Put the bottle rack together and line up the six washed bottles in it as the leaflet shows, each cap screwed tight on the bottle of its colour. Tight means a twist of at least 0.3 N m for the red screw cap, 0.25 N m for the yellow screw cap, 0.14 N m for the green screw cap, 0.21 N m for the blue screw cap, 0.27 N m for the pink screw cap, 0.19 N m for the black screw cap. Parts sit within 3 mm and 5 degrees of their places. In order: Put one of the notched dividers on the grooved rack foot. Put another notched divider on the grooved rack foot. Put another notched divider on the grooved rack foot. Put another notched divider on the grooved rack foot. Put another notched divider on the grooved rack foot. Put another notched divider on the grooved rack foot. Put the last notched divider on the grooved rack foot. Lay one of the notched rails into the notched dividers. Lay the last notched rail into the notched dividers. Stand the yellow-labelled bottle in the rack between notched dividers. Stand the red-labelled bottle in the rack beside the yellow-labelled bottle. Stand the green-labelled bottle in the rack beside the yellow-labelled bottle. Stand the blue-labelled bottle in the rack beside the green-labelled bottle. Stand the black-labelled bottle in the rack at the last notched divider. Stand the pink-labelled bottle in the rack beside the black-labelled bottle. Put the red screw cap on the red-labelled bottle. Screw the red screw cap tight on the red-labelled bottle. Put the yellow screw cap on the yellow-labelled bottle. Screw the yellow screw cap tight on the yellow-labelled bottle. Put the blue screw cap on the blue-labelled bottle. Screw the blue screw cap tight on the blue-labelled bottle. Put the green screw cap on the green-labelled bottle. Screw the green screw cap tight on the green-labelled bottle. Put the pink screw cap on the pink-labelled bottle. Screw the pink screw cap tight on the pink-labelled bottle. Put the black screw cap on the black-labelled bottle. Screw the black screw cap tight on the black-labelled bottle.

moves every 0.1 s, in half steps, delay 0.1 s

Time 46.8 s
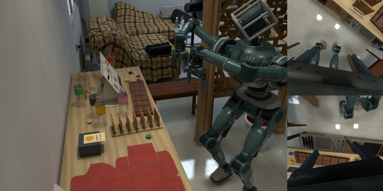C529 R554685673500600500550500413110e583629742 L568681599499600500450500586110e619636545

hold
B504498501
B513494505
B526489510
B539483515
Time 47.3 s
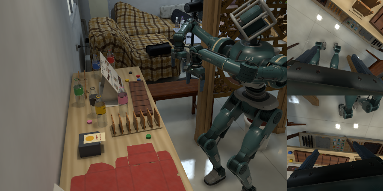C529 R548684671500600500551500414110e576629740 L564681597499600500448500586110e614636543

B549479518
B555476521
B557476522
B556476522
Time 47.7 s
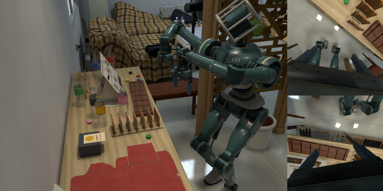C529 R519685659500600500557500418110e546629732 L539681587499600500443500582110e596636537

B552478520
B544481517
B534485513
B521491508
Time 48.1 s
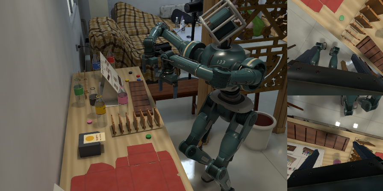C529 R500685650501600500560500420110e521629723 L523681579500600500439500579110e581636531

hold
hold
hold
hold
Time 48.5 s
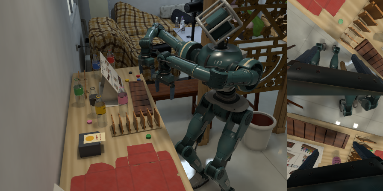C529 R499684650500600500561500420110e519629722 L523681579499600500439500579110e579636531

hold
hold
hold
R500502500 L500502500
R500512500e500512500 L500512500e500512500
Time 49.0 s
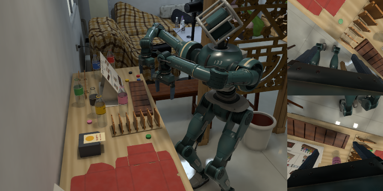C529 R499685649500600500561500420110e519629722 L522681578499600500439500579110e579636531

R500528500e500528500 L500528500e500528500
R500542500e500542500 L500544500e500542500
R500548500e500546500 L500548500e500546500
R500546500e500546500 L500544500e500546500
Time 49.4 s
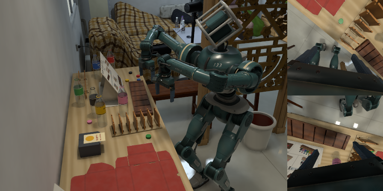C529 R499693649500600500561500420110e518636722 L522689578500600500439500579110e579644531

R500534500e500538500 L500534500e500538500
R500516500
hold
hold
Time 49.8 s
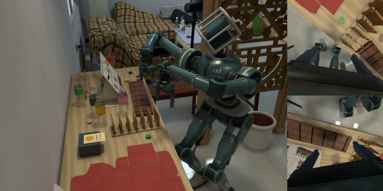C529 R498697649500600500561500420110e519641722 L522693578499600500439500579110e579648531

hold
hold
R505506485497506500460 L511502485
R508512472493514498460 L526502466
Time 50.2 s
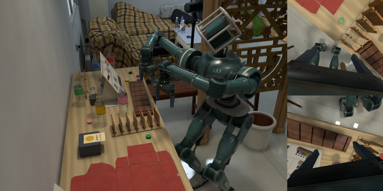C529 R499698648500600499559499420110e518640721 L523694578500600500439500579110e580649530

R506516479486524496460 L543500443
R503518495479534494460 L553500433
R505514485474540491460 L545498442
R511510464470544487460 L531498460
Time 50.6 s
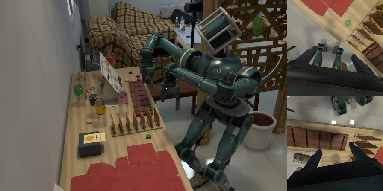C529 R500701646502599488543488411079e518650725 L531694566499600500439500579110e590650519

R513506448463548482460 L516500478
R514504443459550477460
R513502438458552470466
R514502434461554465500
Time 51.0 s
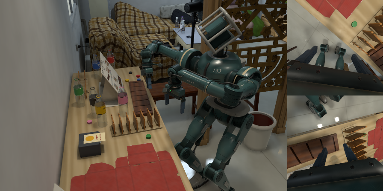C529 R503701635507591460507460409043e517672727 L534694563499600500439500579110e593651517

R514500432469554461500
R516500433476552460500e493512492
R514500443488546465500e478540472
R511502455499536472500 Le503494500
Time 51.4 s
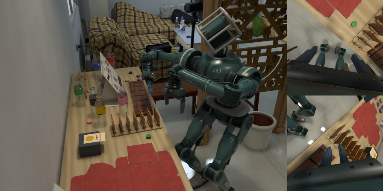C529 R506702619510578438456447427022e515681724 L534694563499600500439500579110e593651517

R510502462506530476500 L500500500
R508504467510530478500
R510506462516534476500
R512510453526546469500
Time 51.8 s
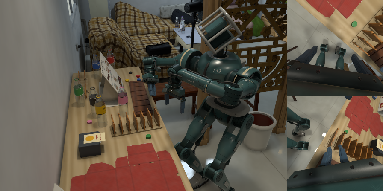C529 R508702613510579440436459435022e507691711 L534694563499600500439500579110e593650517

R515510444536556468500
R517510443542560472500
R516516449541556477500e460490378
R514532456534544484500e476486409
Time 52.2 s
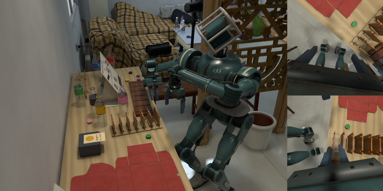C529 R511704601508591459409490460022e496694684 L534694562500600500439500579110e593650517

R509542465525528492500e487488445
R505544482511514498500
R502534493503504500500
R500520500
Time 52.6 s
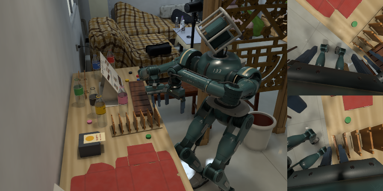C529 R512714595507596472403500476022e495693677 L534694563499600500439500579110e593650517

hold
hold
hold
R501512504
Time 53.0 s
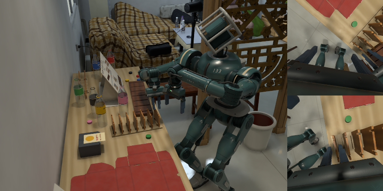C529 R512714595507596471403500476022e495694678 L534694563499600500439500579110e593650517

R501528504
R501544504
R500550500
R500546500
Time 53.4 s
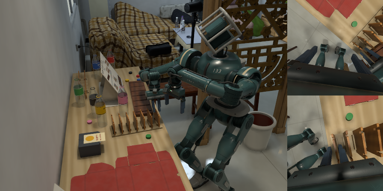C529 R512724596507596471403500475022e496697681 L534694563499600500439500579110e593650517

R498534501
R498518501
hold
hold
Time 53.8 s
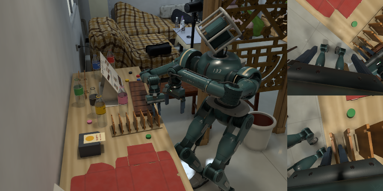C529 R512727596507596471403500476022e497699682 L534694563499600500439500579110e593650517

R500500500500500500478
hold
hold
hold
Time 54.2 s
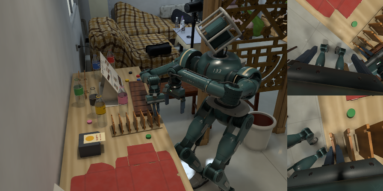C529 R512727596507596471403500476005e497699682 L534694563499600500439500579110e593650517

hold
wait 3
R500482500
R501464502500502500500
R504450510502512499500
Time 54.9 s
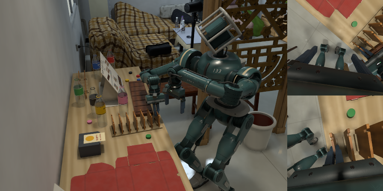C529 R512723596507596471403500476005e497697681 L534694563499600500439500579110e593650517

R504448526505526496500
R507458547507546496500
R508470564510564496500e496464541
R506478577511574498500e499456551
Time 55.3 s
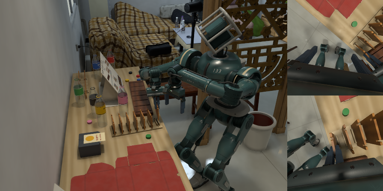C529 R514715603502596473400502501005e496692686 L534694563499600500439500579110e593650517

R500478579510576499500e503456556
R489476576507576502500e506448561
R473476569505578503500e509452556
R451486553503578503500
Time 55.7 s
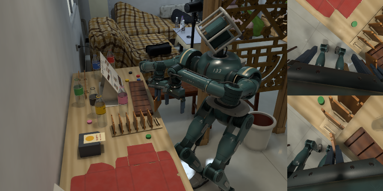C529 R513710619489598481415501553005e497682698 L534694563500600500439500579110e593650517

R431498537500578506500
R419510523498578507500
R420518514497574508500
R433530508495562510500
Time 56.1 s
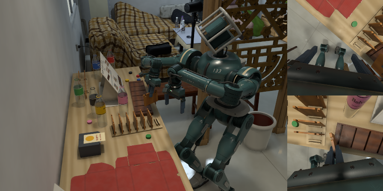C529 R496711627476597492464499593005e499681702 L534694563499600500439500579110e593650517

R449540505495548510500
R471542504497528505500
R490536501500510503500
R498520501
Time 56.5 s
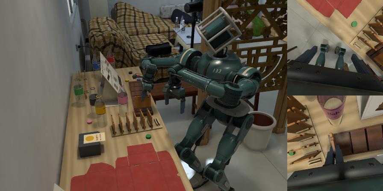C529 R489719628471596496486500599005e500683703 L534694563499600500439500579110e593650517

R502508499
hold
hold
R503508497
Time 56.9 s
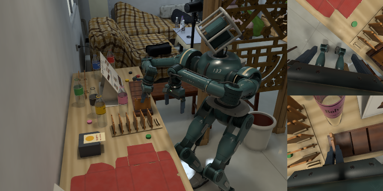C529 R489720628470595496486500599005e500684703 L534694563499600500439500579110e593650517

R506518495
R505522496
R502522499
R500522500
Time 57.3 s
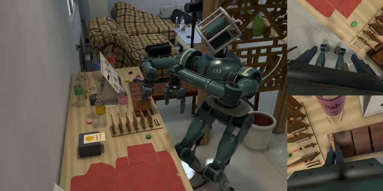C529 R490724627471596496486500599005e500685703 L534694563499600500439500579110e593650517

R500524500
R500516500
hold
hold
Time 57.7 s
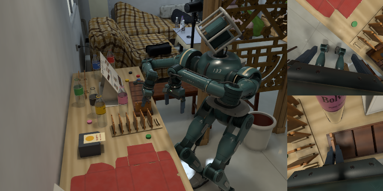C529 R490727627471595496486500599005e501686703 L534694563499600500439500579110e593650517

R500504500499500498517
hold
R500502500500500500500
hold
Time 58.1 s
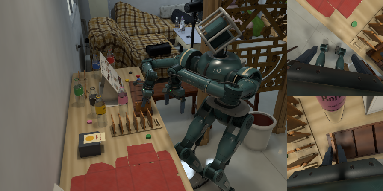C529 R490728627471596496486500599022e501686704 L534694563500600500439500579110e593650517

R500496500
R500482500
R500462500
R502438496502496499500
